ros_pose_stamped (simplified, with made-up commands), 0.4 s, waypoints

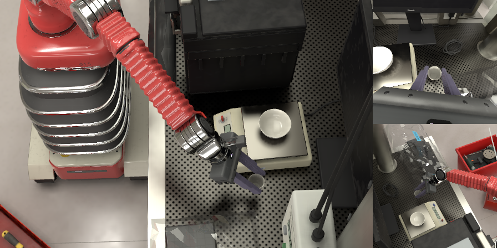R 654 620 106, 17 61 -78, 96 -27 0, 43. Camera 1271 473 1696, -45 -2 -89, 2 100 -4
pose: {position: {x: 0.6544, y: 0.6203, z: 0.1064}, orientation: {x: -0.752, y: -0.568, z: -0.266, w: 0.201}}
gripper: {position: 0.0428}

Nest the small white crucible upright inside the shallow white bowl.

pose: {position: {x: 0.6532, y: 0.6207, z: 0.1169}, orientation: {x: -0.752, y: -0.569, z: -0.266, w: 0.201}}
gripper: {position: 0.0297}
